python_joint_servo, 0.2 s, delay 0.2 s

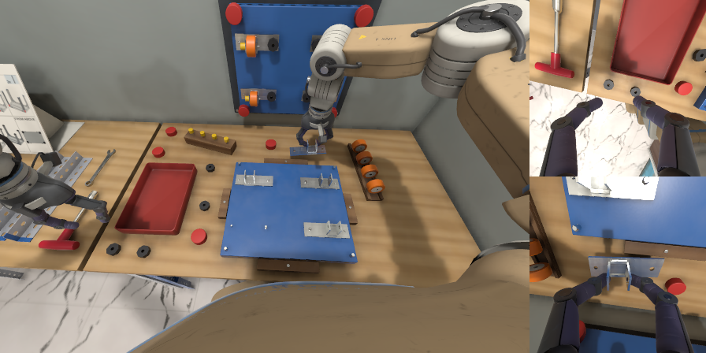R joints 100 22 -114 71 -73 2 65, 509 -292 89, 15 -14 -98, 26 96 -9, 23, tips 0 -19 144, 0 21 145. L joints 111 49 -106 118 -84 12 -113, 347 320 154, 0 0 -100, 0 -100 0, 45, tips 0 31 146, 0 -30 146. Torso joints 515. Base. Camera 92 -18 554, 56 -14 -81, -25 -97 0
right.servo_j([1.740, 0.388, -1.983, 1.247, -1.281, 0.037, 1.126])
right.gripper.move(0.023)
right.move_thumb(0.000, -0.019, 0.144)
right.move_index(0.000, 0.021, 0.145)
left.servo_j([1.944, 0.860, -1.842, 2.056, -1.467, 0.202, -1.966])
left.gripper.move(0.045)
left.move_thumb(0.000, 0.031, 0.146)
left.move_index(0.000, -0.030, 0.146)
torso.move(0.515)
base.move(0.000, 0.000, 0.000)

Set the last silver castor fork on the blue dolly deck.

right.servo_j([1.852, 0.287, -2.118, 1.414, -1.194, 0.237, 0.641])
right.gripper.move(0.008)
right.move_thumb(0.000, 0.020, 0.119)
right.move_index(0.000, -0.034, 0.101)
left.move_thumb(0.000, 0.032, 0.146)
